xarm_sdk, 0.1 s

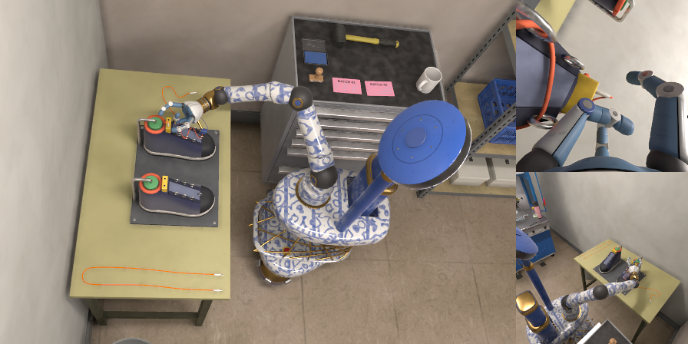R 699 -99 212, 77 64 1, 0 -1 100, 70, tips 0 34 97, 41 24 145, -42 24 145. Base. Camera 627 930 1962, -14 -44 -89, -99 -2 17
arm.set_servo_cartesian([699.3, -99.3, 211.7, 89.5, -0.2, 129.8])
arm.set_gripper_position(421)
arm.move_thumb(0.0, 33.6, 96.9)
arm.move_index(41.0, 24.3, 145.3)
arm.move_middle(-41.7, 24.3, 145.4)
base.move(0.0, 0.0, 0.0)

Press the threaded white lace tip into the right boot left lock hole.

arm.set_servo_cartesian([701.5, -99.6, 206.3, 87.7, -0.4, 130.1])
arm.set_gripper_position(521)
arm.move_thumb(0.0, 19.3, 123.6)
arm.move_index(59.9, 35.3, 143.7)
arm.move_middle(-60.7, 35.3, 143.8)
